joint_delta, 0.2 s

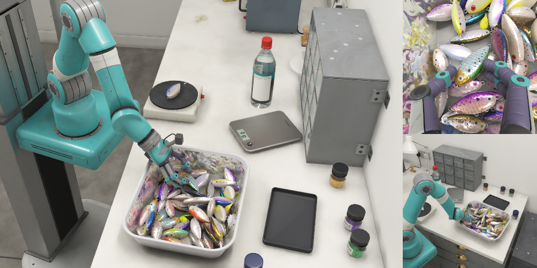R joints 25 23 134 120 30 -74, 468 -100 42, 68 7 -73, 13 -99 3, 35, tips 0 -25 123, 10 23 123, -10 26 123. Torso joints 523. Camera 844 -917 936, -29 71 -64, 93 38 0

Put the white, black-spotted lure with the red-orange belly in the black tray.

R500500500500500500501t500500500i500502500m500498500
